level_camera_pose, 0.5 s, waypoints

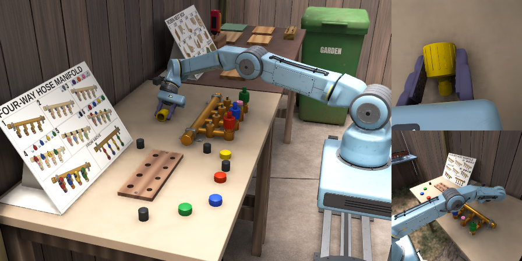R -139 640 1466, -36 64 -68, -92 -12 37, 37. Camera 662, 0 44 90, 100 0 0
R465660617464564432408488537037

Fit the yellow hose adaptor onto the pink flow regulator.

R467647615468566433407465511027
